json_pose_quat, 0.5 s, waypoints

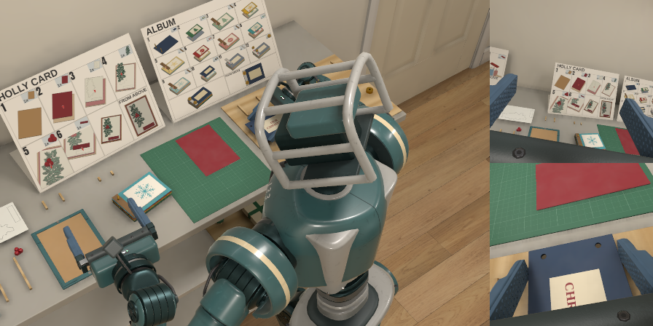R 460 -376 852, 23 77 -59, 96 -28 0, 94. L 272 359 1326, 93 -35 -7, -35 -94 1, 110. Base. Camera -358 760 2287, 40 -52 -75, -78 -62 1
{"right": {"position": [0.460, -0.376, 0.852], "rotation": [0.269, -0.713, -0.536, -0.362], "gripper": 0.094}, "left": {"position": [0.272, 0.359, 1.326], "rotation": [0.126, 0.721, -0.126, 0.670], "gripper": 0.110}, "base": [0.000, 0.000, 0.000]}

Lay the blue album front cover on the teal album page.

{"right": {"position": [0.482, -0.295, 0.877], "rotation": [0.274, -0.705, -0.548, -0.357], "gripper": 0.084}}
